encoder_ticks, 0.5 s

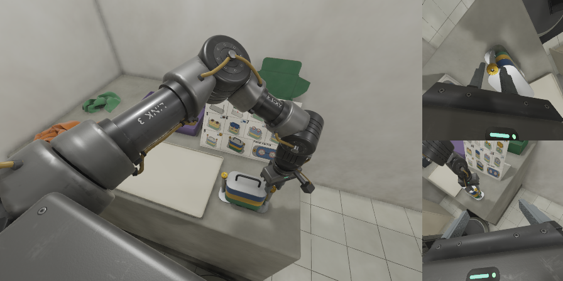R joints 111 81 -80 136 -62 17 -73, 433 -314 426, 45 55 -71, 77 -63 0, 110. L joints 100 -10 -125 84 -55 13 -131, 498 -28 138, 0 0 -100, -69 72 0, 33. Torso joints 834. Base. Camera 123 34 710, 62 29 -73, 43 -90 0
3310,2969,1135,3591,1338,2236,1220,110,3185,1930,631,2999,1424,2200,558,33,834,0,0,2048

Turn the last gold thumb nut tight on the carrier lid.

3310,2969,1135,3591,1337,2236,1221,110,3110,1966,762,2965,1280,2129,1219,33,834,0,0,2048
